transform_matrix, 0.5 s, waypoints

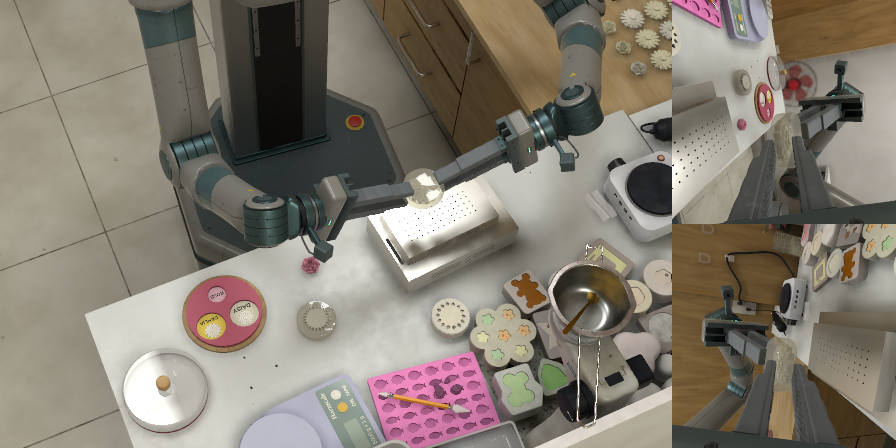R 528 51 954, -8 95 -30, 3 -29 -96, 19. L 520 130 954, 7 -95 -29, 3 -29 96, 20. Base. Camera 1384 -389 2545, -46 17 -87, 32 95 2
right matrix: 0.997 0.025 -0.078 0.528 0.082 -0.294 0.952 0.051 0.001 -0.955 -0.295 0.954; gripper: 0.019
left matrix: 0.997 0.027 0.069 0.520 0.073 -0.292 -0.954 0.130 -0.006 0.956 -0.293 0.954; gripper: 0.020
base: 0.000 0.000 0.000

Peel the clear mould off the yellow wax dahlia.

right matrix: 0.997 0.058 -0.057 0.529 0.081 -0.729 0.680 0.056 -0.002 -0.682 -0.731 0.918; gripper: 0.010
left matrix: 0.997 0.060 0.046 0.522 0.075 -0.725 -0.685 0.125 -0.008 0.686 -0.727 0.917; gripper: 0.010
